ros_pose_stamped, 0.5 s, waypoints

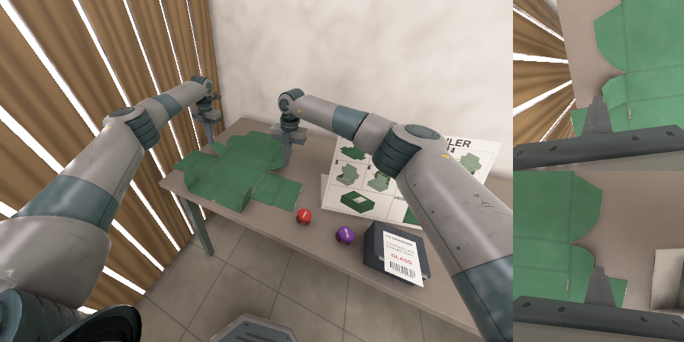R 717 26 58, 0 -4 -100, -22 -97 4, 0. L 802 408 57, 1 4 -100, -21 -98 -4, 0. Base. Head 13 42. Camera 138 21 527, 72 17 -67, 23 -97 0
right_pose: {position: {x: 0.7168, y: 0.0261, z: 0.0576}, orientation: {x: 0.994, y: -0.112, z: 0.001, w: 0.021}}
right_gripper: {position: 0.0000}
left_pose: {position: {x: 0.8020, y: 0.4080, z: 0.0574}, orientation: {x: -0.994, y: 0.108, z: -0.004, w: 0.020}}
left_gripper: {position: 0.0000}
base: {forward: 0.0000, left: 0.0000, turn_left: 0.000}
head: {pan: 0.228, tilt: 0.734}

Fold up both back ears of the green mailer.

right_pose: {position: {x: 0.7128, y: 0.0075, z: 0.0187}, orientation: {x: 0.994, y: -0.112, z: 0.001, w: 0.018}}
right_gripper: {position: 0.0004}
left_pose: {position: {x: 0.8072, y: 0.4262, z: 0.0174}, orientation: {x: -0.994, y: 0.108, z: -0.002, w: 0.017}}
